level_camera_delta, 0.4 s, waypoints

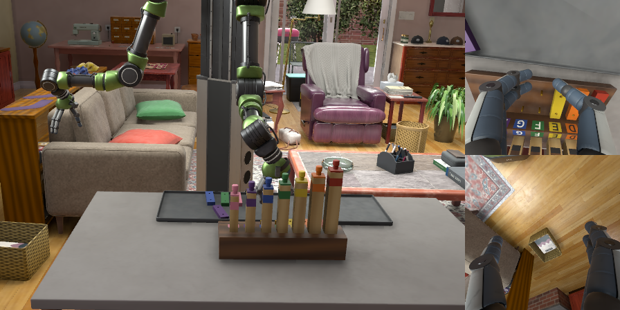R -730 608 2235, 0 100 0, -53 0 -85, 126, tips 0 -75 146, 12 74 147, -12 74 147. L 151 641 1513, -2 100 -1, 100 2 6, 32, tips 0 25 145, 12 -24 147, -12 -24 146. Base. Camera 722, 1 31 95, 100 -3 0

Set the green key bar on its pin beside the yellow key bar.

R500500500500500500500 L382506642501502498499t500500500i500500500m500499500 B500500500
